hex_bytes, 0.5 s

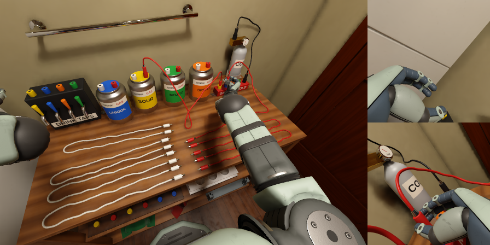R 245 492 721, -34 6 94, 94 3 34, 10, tips 13 28 103, 20 51 105, 5 51 105, -8 37 47. L -450 230 276, -29 8 95, 95 -5 30, 27, tips 13 -20 104, 20 -59 105, 5 -59 105, -8 -34 56. Base. Head -20 50. Camera 584, 0 77 64, 100 0 0

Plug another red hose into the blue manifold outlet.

7AB7FE804800800800FFF8008008008008008008008008008008008008027FF7FC800800800AB8800800800800800800800800800800800800800800800800800
